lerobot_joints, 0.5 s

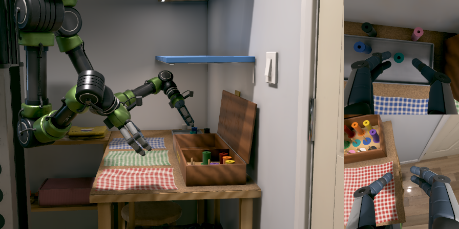R joints 49 -13 136 61 -115 63, 394 -358 145, 61 -4 -79, -8 -100 -1, 38, tips 0 -29 146, 12 27 146, -12 27 147. L joints 30 19 92 51 -103 65, 617 393 92, 50 -1 -86, 0 -100 1, 44, tips 0 31 146, 12 -30 147, -12 -30 147. Torso joints 578. Base. Camera 383 -1587 410, 7 99 -14, 100 -8 -1
{"right_j1.pos": 49.5, "right_j2.pos": -12.8, "right_j3.pos": 135.8, "right_j4.pos": 61.1, "right_j5.pos": -115.4, "right_j6.pos": 63.2, "right_grip.pos": 30, "right_thumb_x.pos": 0.0, "right_thumb_y.pos": -28.6, "right_thumb_z.pos": 145.8, "right_index_x.pos": 11.5, "right_index_y.pos": 26.6, "right_index_z.pos": 146.4, "right_middle_x.pos": -11.5, "right_middle_y.pos": 27.0, "right_middle_z.pos": 146.9, "left_j1.pos": 30.1, "left_j2.pos": 18.7, "left_j3.pos": 92.3, "left_j4.pos": 51.1, "left_j5.pos": -103.4, "left_j6.pos": 64.7, "left_grip.pos": 35, "left_thumb_x.pos": 0.0, "left_thumb_y.pos": 31.2, "left_thumb_z.pos": 145.9, "left_index_x.pos": 11.5, "left_index_y.pos": -30.2, "left_index_z.pos": 146.9, "left_middle_x.pos": -11.5, "left_middle_y.pos": -29.9, "left_middle_z.pos": 146.6, "t1.pos": 578.3, "forward.pos": 0.0, "left.pos": 0.0, "turn_left.pos": 0.0}

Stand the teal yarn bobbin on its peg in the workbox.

{"right_j1.pos": 49.4, "right_j2.pos": -12.8, "right_j3.pos": 135.9, "right_j4.pos": 61.1, "right_j5.pos": -115.4, "right_j6.pos": 63.2, "right_grip.pos": 30, "right_thumb_x.pos": 0.0, "right_thumb_y.pos": -28.6, "right_thumb_z.pos": 145.8, "right_index_x.pos": 11.5, "right_index_y.pos": 27.2, "right_index_z.pos": 146.3, "right_middle_x.pos": -11.5, "right_middle_y.pos": 27.5, "right_middle_z.pos": 146.9, "left_j1.pos": 30.2, "left_j2.pos": 19.2, "left_j3.pos": 91.8, "left_j4.pos": 50.4, "left_j5.pos": -103.3, "left_j6.pos": 64.7, "left_grip.pos": 35, "left_thumb_x.pos": 0.0, "left_thumb_y.pos": 31.2, "left_thumb_z.pos": 145.9, "left_index_x.pos": 11.5, "left_index_y.pos": -30.3, "left_index_z.pos": 146.8, "left_middle_x.pos": -11.5, "left_middle_y.pos": -30.0, "left_middle_z.pos": 146.6, "t1.pos": 578.3, "forward.pos": 0.0, "left.pos": 0.1, "turn_left.pos": 0.0}
